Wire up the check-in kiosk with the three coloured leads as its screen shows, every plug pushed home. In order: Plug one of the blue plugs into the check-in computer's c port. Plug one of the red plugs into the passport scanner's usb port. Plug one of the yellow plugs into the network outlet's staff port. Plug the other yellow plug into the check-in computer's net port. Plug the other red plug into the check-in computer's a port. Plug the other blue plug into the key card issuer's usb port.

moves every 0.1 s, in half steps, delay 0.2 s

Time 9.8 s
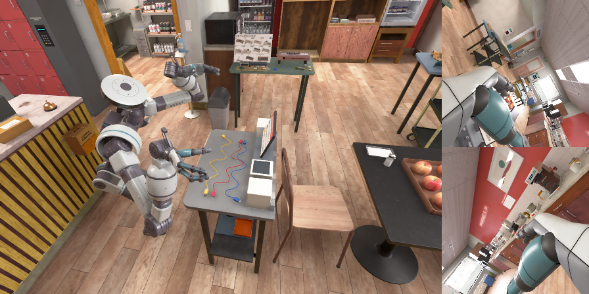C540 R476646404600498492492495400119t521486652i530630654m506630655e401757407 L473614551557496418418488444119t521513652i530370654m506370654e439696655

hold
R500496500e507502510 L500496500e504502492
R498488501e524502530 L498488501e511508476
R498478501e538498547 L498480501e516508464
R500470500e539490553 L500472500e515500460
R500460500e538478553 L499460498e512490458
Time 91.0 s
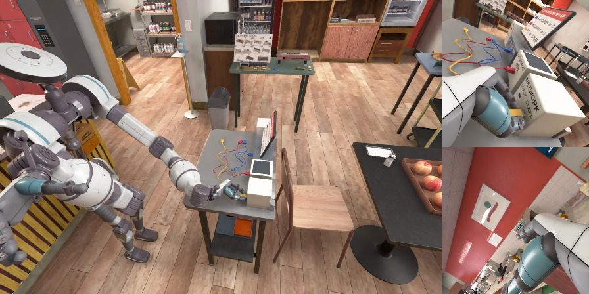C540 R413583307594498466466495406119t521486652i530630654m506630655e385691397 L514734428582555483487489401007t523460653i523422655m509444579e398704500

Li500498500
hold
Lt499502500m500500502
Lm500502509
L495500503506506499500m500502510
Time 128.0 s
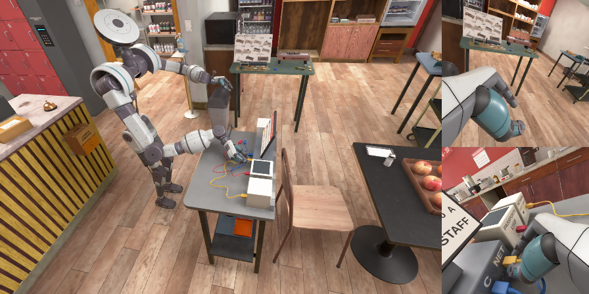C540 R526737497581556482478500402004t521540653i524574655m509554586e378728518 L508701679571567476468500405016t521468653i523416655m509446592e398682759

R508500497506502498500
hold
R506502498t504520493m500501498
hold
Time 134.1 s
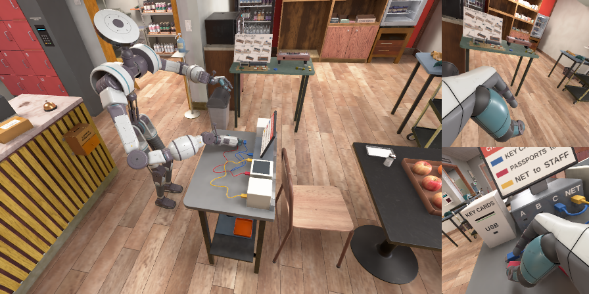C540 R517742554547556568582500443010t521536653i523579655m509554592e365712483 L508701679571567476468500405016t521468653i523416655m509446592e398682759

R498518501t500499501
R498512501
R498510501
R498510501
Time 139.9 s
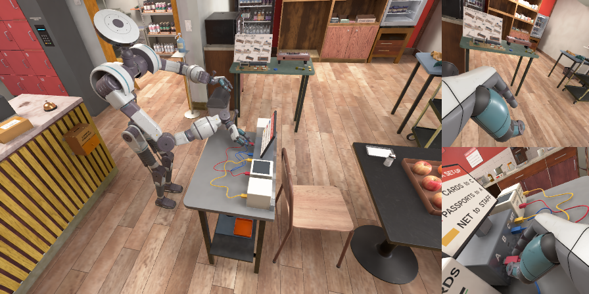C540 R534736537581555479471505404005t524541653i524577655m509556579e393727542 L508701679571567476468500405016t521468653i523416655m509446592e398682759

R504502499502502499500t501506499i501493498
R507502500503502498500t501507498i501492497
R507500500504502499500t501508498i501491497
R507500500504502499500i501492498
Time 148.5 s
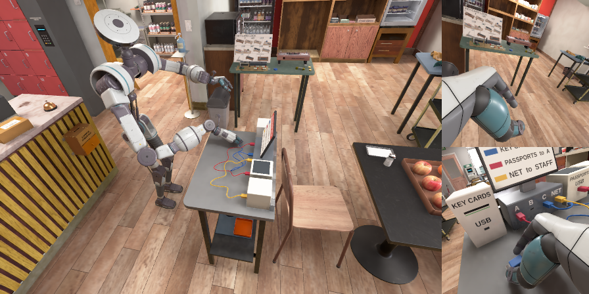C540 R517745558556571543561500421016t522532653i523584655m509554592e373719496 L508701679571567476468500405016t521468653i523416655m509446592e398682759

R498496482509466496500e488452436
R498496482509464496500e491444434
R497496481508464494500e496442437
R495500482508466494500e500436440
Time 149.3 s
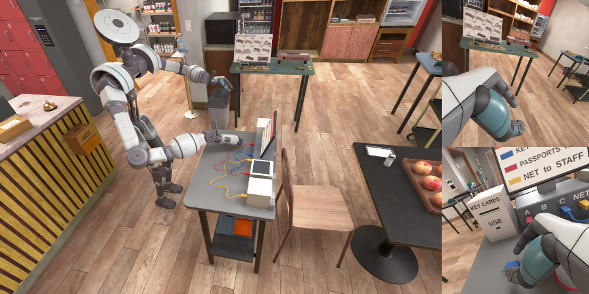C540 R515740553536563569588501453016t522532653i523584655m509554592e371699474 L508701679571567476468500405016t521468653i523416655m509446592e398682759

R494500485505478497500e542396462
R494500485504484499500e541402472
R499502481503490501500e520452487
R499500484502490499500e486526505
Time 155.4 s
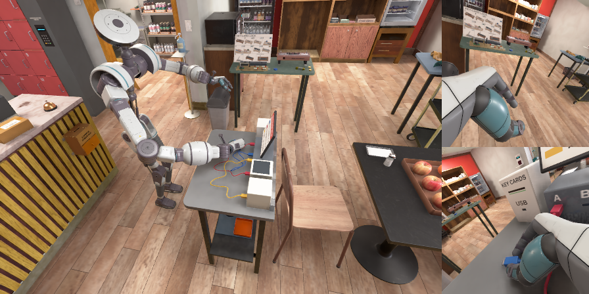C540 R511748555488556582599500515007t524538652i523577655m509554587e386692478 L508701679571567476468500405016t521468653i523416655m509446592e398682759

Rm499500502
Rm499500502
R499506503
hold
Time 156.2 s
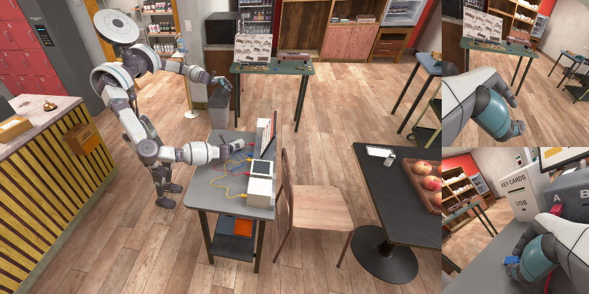C540 R511748555488556582599500515007t524538653i524578655m508554591e387692478 L508701679571567476468500405016t521468653i523416655m509446592e398682759

Re485544525
Re486542526
Re486542529
Re488542532
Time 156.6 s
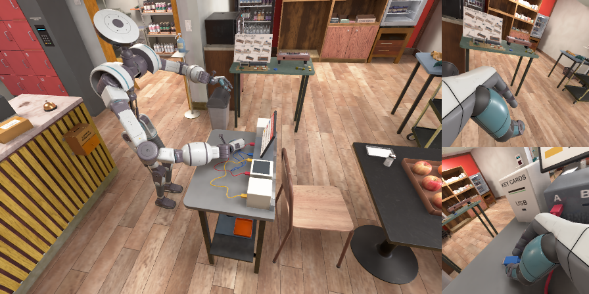C540 R511748555488556582599501515008t525538653i524578655m508554591e385698481 L508701679571567476468500405016t521468653i523416655m509446592e398682759

R504504502500494500500t497502499i500496499
R507504503499484498500t498507498i501491498m500500497
R508502502499482498500t498512496i502487496m500500496
hold
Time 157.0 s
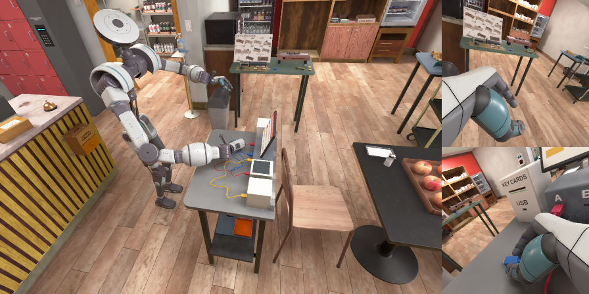C540 R511748555485556581598500518007t525538653i524577654m508554591e383705487 L508701679571567476468500405016t521468653i523416655m509446592e398682759

Rt498512497i502489497m500500496
Rm500500496
hold
Rm500500496
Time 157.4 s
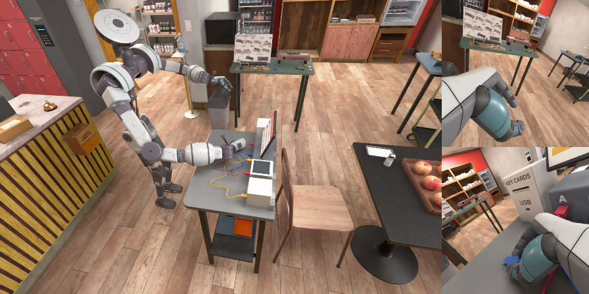C540 R512748555481556580597500523004t525540652i524575654m508554586e387704490 L508701679571567476468500405016t521468653i523416655m509446592e398682759

hold
Rt498512497i501488497m500500496
R501494502501504502500
R501482502501512502500m500501498
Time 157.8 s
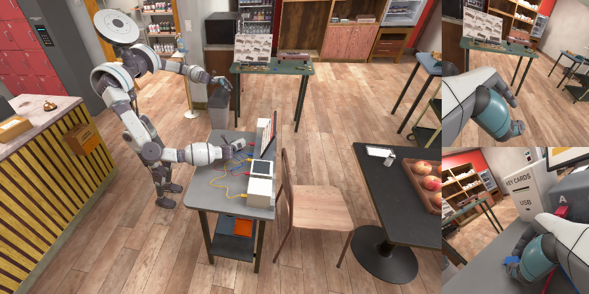C540 R512748555481556580597500523004t524540653i524575654m508554582e387704490 L508701679571567476468500405016t521468653i523416655m509446592e398682759

R502476503500522500500t500513496i502486496m500502498
R502474503500530500500t500509498i501490497
R501480504503536501500t500508498i501492498
R502482503503540501500t500509498i501490497
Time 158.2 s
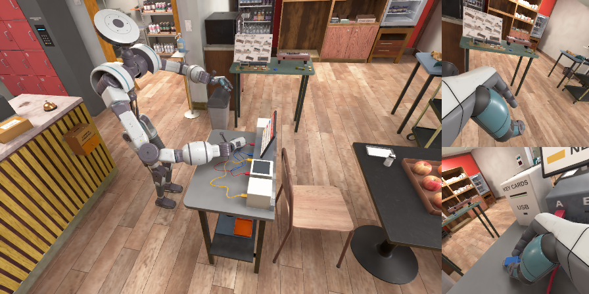C540 R513745556490556582599500512005t522540653i524575655m509556579e384704486 L508701679571567476468500405016t521468653i523416655m509446592e398682759

R503484505502538499500t501511497i502489497
R504484507500536500500t501512497i502487496e476490475
R504490509501534502500t501510497i502490497
R504490509503532501500
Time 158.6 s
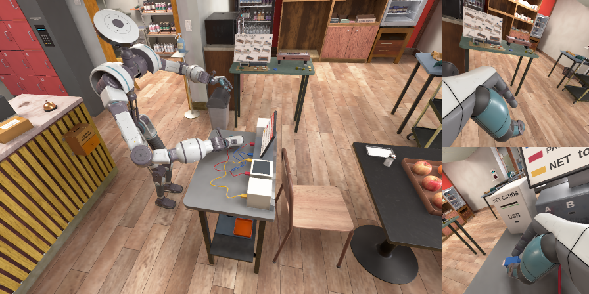C540 R515740557513556582599500485005t522540653i524575655m509556578e376702479 L508701679571567476468500405016t521468653i523416655m509446592e398682759

R506488508502532499500t501511497i502489497e465566545
R506490508500534500500t501513497i502487496e463588571
R507492510500538500500t501514496i502486495
R510492508500540500500
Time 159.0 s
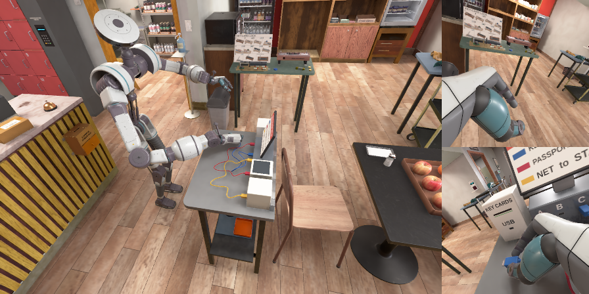C540 R516738558531555578593501462005t522540653i524575655m509556578e370708481 L508701679571567476468500405016t521468653i523416655m509446592e398682759

R510492508503542501500
R510492508503542501500
R510496510501542502500
R511494512498542501500
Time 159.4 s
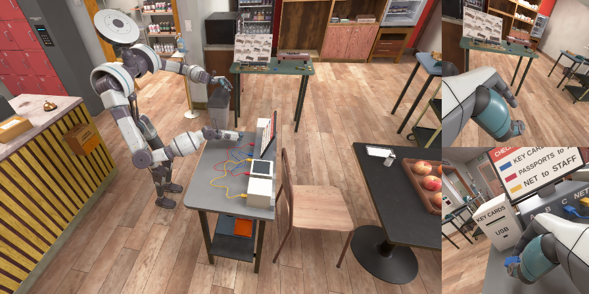C540 R519735560551554567579502438005t521540653i524575655m509556578e364726500 L508701679571567476468500405016t521468653i523416655m509446592e398682759

R511498512499542503500e506538612
R511498512501542502500e517518578
R511496512501542502500e528504551
R511500512499542503500e537498537
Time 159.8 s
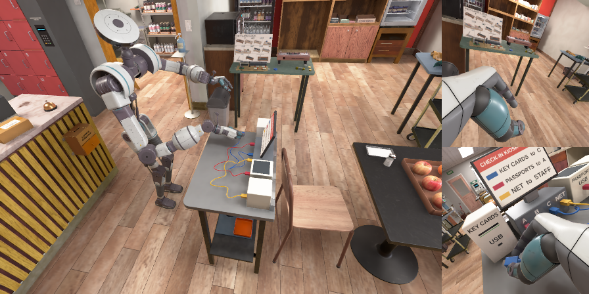C540 R522733561568554549557502418005t521541653i524575655m509556578e363737524 L508701679571567476468500405016t521468653i523416655m509446592e398682759

R515498514499542503500e548490528
R515500514499540503500e555482521
R515498514501540502500e561476519
R515500514501540502500e568470519
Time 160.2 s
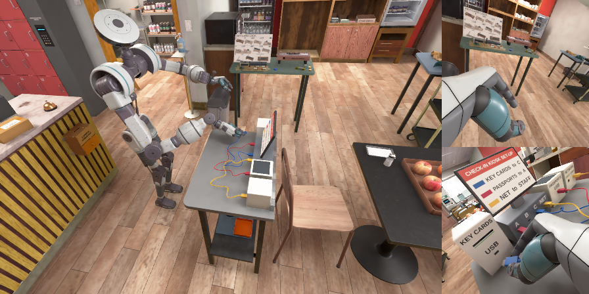C540 R525732562580554528531503405005t521541653i524575655m509556578e370737532 L508701679571567476468500405016t521468653i523416655m509446592e398683759

R516502513499540503500e571470529
R518502512501540504500e564476555
R518504512501540504500e558480574
R516504513501538504500e553480578
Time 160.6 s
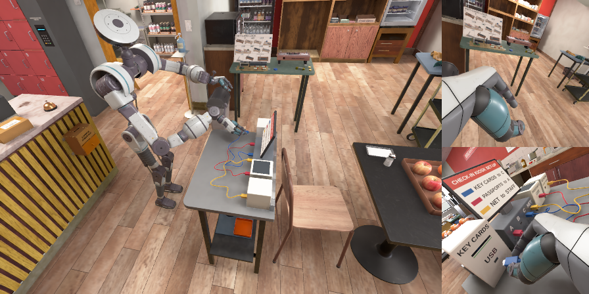C540 R528731564585553504503503400005t521541653i524575655m509556578e383732536 L508701679571567476468500405016t521468653i523416655m509446592e398682759

R515504512501534504500t503513496i502487496e552472559
R516510509501526502500e548470535
R518512505501518502500e540472516
R511514502t501511497i501489497e524484508
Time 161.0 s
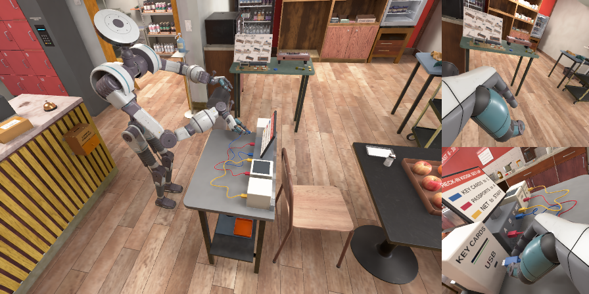C540 R531732565582554483478504403005t522540653i524575655m509556578e394727550 L508701679571567476468500405016t521468653i523416655m509446592e398683759

Rt500506498i500494498
Rm500499501
R498498501500500500500t501505499
R500500500t501506499i501494499
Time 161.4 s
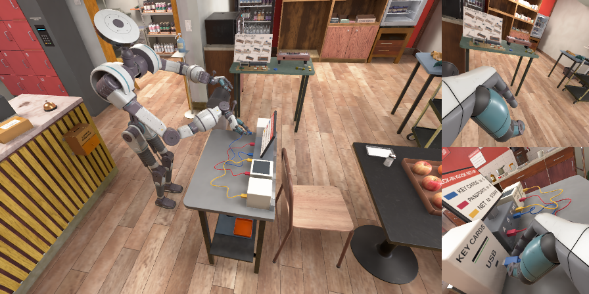C540 R533734565581555479472504404006t522540653i524576655m509556578e399723552 L508701679571567476468500405016t521468653i523416655m509446592e398682759

hold
R507502500500504500500
R516504502503508501500e523482506
R520504501503508501500e531474503
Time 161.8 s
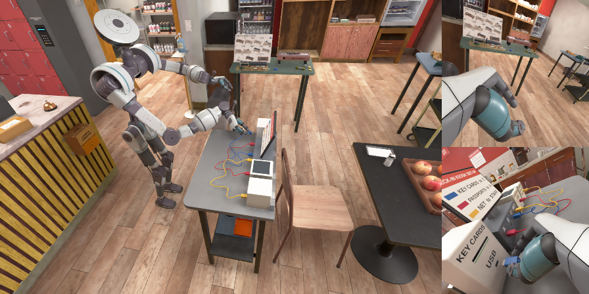C540 R533734565581555479472504404005t522540653i524576655m509555579e399723552 L508701679571567476468500405016t521468653i523416655m509446592e398682759

R519504497503508501500i501493498e529476500
R517504493e521480495
R512508492e517486489
R509504492e512486485
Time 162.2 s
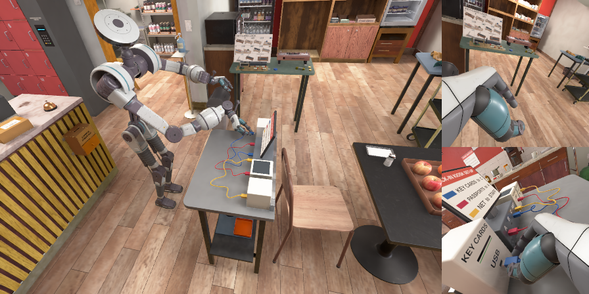C540 R537735565580555475466506406005t522540653i524576655m509555579e405719553 L508701679571567476468500405016t521468653i523416655m509446592e398682759

R507508493e512488485
R508504497e510490490
R506504498
R504500499
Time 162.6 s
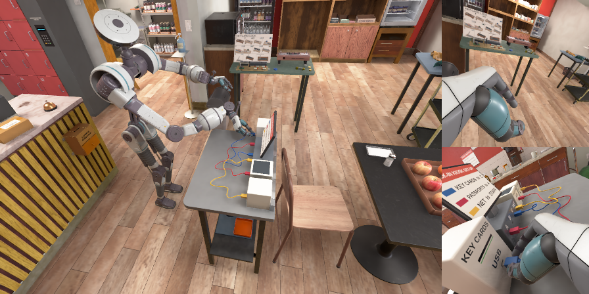C540 R539736563580555475466506406005t522540653i524576655m509555579e407716551 L508701679571567476468500405016t521468653i523416655m509446592e398682759

hold
Rt501508498i501492498
Rt501509497i501491497
Rt502511497i502489497
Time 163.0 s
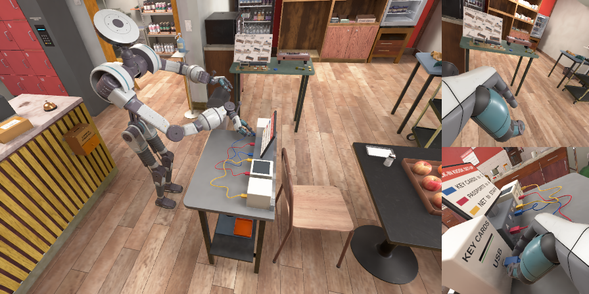C540 R540736563580555475466506406005t522540653i524576655m509555579e408715550 L508701679571567476468500405016t521468653i523416655m509446592e398682759

R502500499t502515496i502484495
R502500499502498499500t502512497i502488496
R503500498i502487496m500501499
R506502498498500501500i502488496
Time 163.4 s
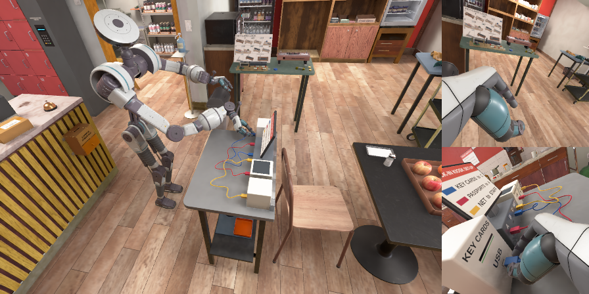C540 R540736563580555475466506406004t522541653i524575655m509555579e408715550 L508701679571567476468500405016t521468653i523416655m509446592e398682759

R508500497500500500500t502514496i502486496
R508500497506500498500t502516495i503484495
Rt502518495i503482494
R508502497500500500500t503519494i503480493
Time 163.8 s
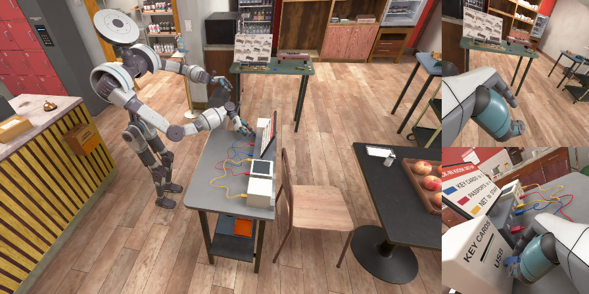C540 R540736563580555476467508406005t522541653i524575655m509556578e408715550 L508701679571567476468500405016t521468653i523416655m509446592e398682759

Rt503518494
hold
hold
R507504500
R509504499
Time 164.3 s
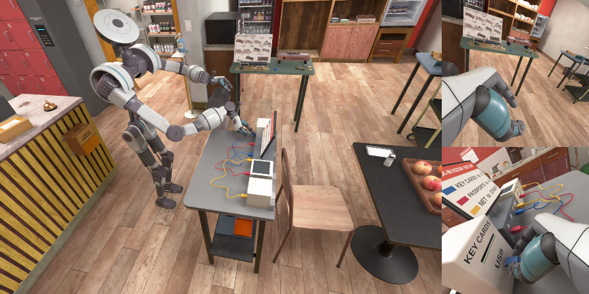C540 R541736563580555476467508406004t521542653i524576655m509556578e408715550 L508701679571567476468500405016t521468653i523416655m509446592e398682759

R512502499
R512500499
R509502499
R508504497
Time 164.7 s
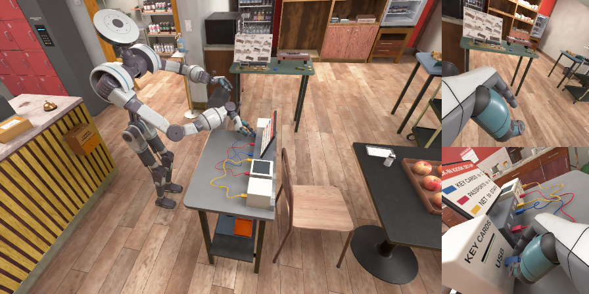C540 R541736563580555476467508406004t521541653i524575655m509556578e409715551 L508701679571567476468500405016t521468653i523416655m509446592e398682759

R509504496
R512502497
R515504497e511488495
Re513484491
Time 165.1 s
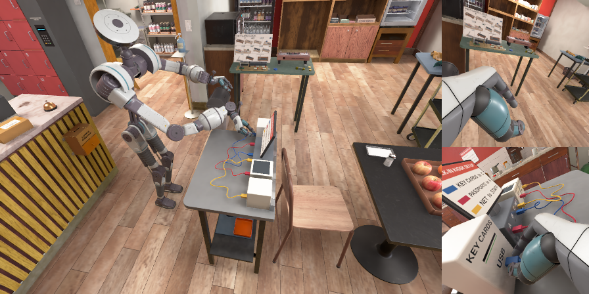C540 R542736563580555476467508406004t521541653i524575655m509556578e409715551 L507701679571567476468500405016t521468653i523416655m509446592e398682759

hold
hold
hold
hold
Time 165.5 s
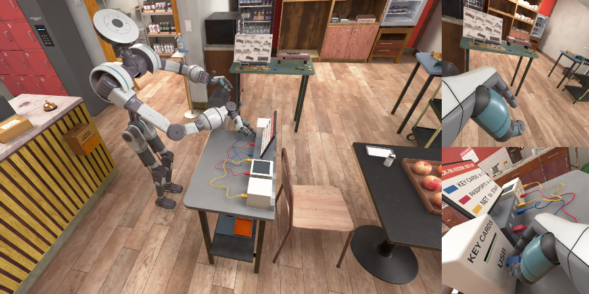C540 R542736563580555476467508406004t520542652i524576655m509556578e410713549 L507701679571567476468500405016t521468653i523416655m509446592e398682759

R506502498t504513496i502485495
R502502499t502504499i501495499
R503500501t500499500i500501500
R503496501
R498482501i500501500
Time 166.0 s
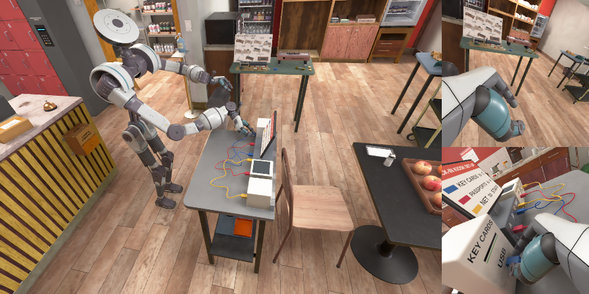C540 R542736563580555476467508406005t520541652i524576655m509556578e410713549 L508701679571567476468500405016t521468653i523416655m509446592e398682759

R489466502t500499500
R475450502499498503500t500497500i500502500
R461442503499494506500t500493500i499506499m500499505e488508465
R447428500497486509500t501489501i499510500m500500506e485508445
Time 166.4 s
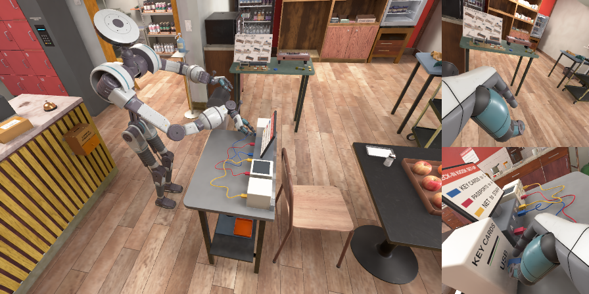C540 R542732563580555476467508406007t520540652i524578655m509556578e410713549 L508701679571567476468500405016t521468653i523416655m509446592e398682759

R438422494496480515500i499509500m500499505e479506434
R438424487495478518500m500499508e479500434
R444436482496480515500m500500505e483498439
R454452483496484512500m500500503e486498451
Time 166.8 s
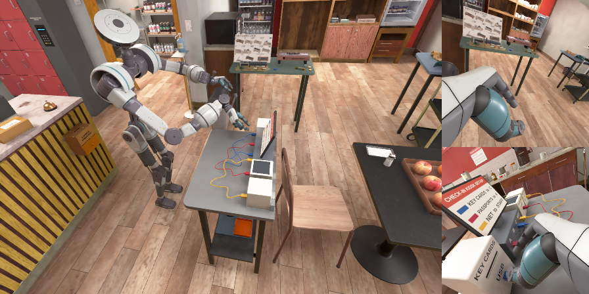C540 R531718563578560483475504403020t521530653i523586655m509556584e407715538 L508701679571567476468500405016t521468653i523416655m509446592e398682759

R465466488497490509500m500500503e491498465
R481480494t501499500m500500503
R493494497
R500500500500500500500t500499500m500500502
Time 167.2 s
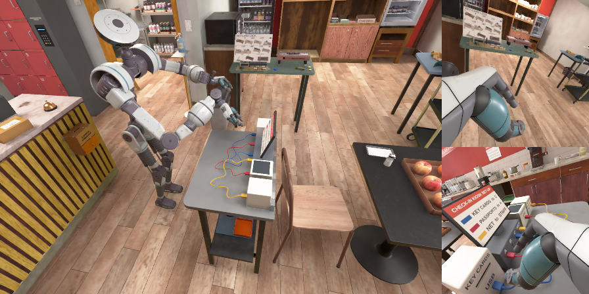C540 R521707560574567490486500401023t521528653i522589655m509555589e403715528 L508701679571567476468500405016t521468653i523416655m509446592e398682759

hold
hold
Rm500500501
hold
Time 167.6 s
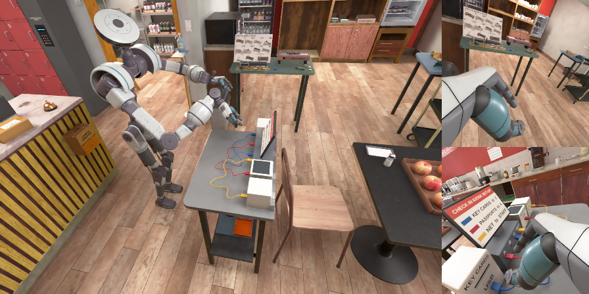C540 R520706560574567490487500401024t521528653i522589655m509555592e403714527 L508701679571567476468500405016t521468653i523416655m509446592e398682759

hold
hold
hold
hold
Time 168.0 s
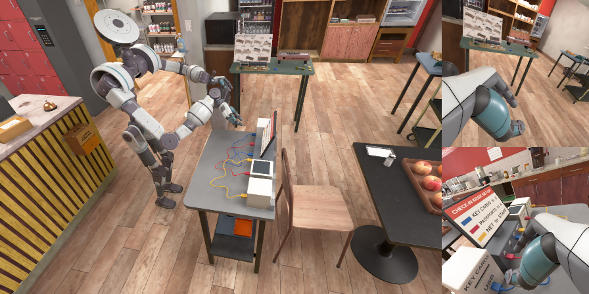C540 R520706560574567490487500401024t521528653i522589655m509555593e403714527 L508701679571567476468500405016t521468653i523416655m509446592e398682759

done
